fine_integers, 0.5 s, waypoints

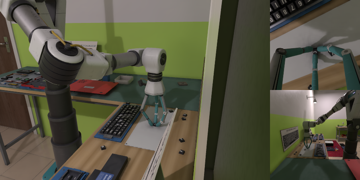R 509 -59 11, 0 0 -100, 87 50 0, 14, tips 0 -13 199, 11 7 199, -12 7 199. Base. Camera 628 -825 474, -24 90 -37, 97 25 -3
50945,-5882,1132,15700,27195,54,1431,0,-1333,19875,1147,696,19887,-1197,708,19885,0,0,0

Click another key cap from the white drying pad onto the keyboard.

45833,-6047,4091,7287,30533,-11,0,0,-1116,19808,833,543,19804,-938,551,19803,2,-1,0
